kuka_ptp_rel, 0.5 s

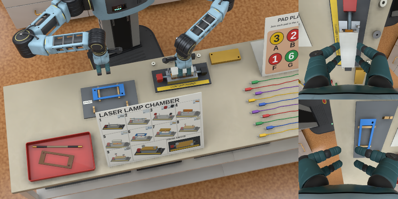R joints 102 63 -80 129 -73 102 -99, 352 -200 938, 0 0 -100, 98 -21 0, 26, tips 19 -21 109, 19 21 109, -19 21 109, -19 -21 109. L joints 95 36 -86 98 -85 97 -129, 476 122 891, 0 0 -100, -98 19 0, 33, tips 19 25 130, 19 -25 131, -19 -25 131, -19 24 131. Torso joints 561. Base. Camera 1239 -310 2625, -36 13 -92, 36 93 -1

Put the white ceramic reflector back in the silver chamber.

R: PTP_REL {A1 0.10, A2 -0.09, A3 0.07, A4 -0.12, A5 0.13, A6 0.12, A7 0.01}
R: GRIP(25.6)
L: PTP_REL {A1 0.39, A2 0.03, A3 -1.02, A4 0.10, A5 0.20, A6 -0.83, A7 0.01}
L: GRIP(18.1)
SET_torso({t1 -1.0})
